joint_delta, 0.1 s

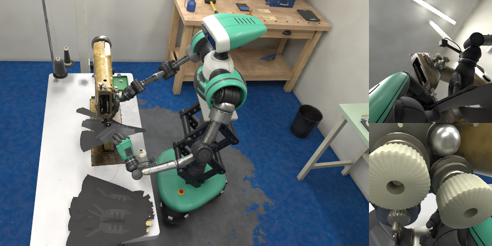R joints 44 9 -53 92 5 -65 93, 572 100 203, 26 61 -75, 93 -36 2, 6, tips 17 32 124, 16 62 126, 6 43 74, -10 40 66, -21 39 60. L joints 18 27 -8 62 -28 78 67, 518 211 190, 48 -86 -16, -7 15 -99, 0, tips 15 -37 126, 22 -52 126, 3 -50 126, -12 -47 122, -27 -49 110. Torso joints 306. Base. Camera 540 1251 1367, -22 -67 -71, -98 15 16

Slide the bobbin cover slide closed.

R502484493484487501505502t496498500i499500500m500500500r500500500l500500500 L502500499498499500500500t502480493i498513495m501506497r500499500l500500500 B500500500
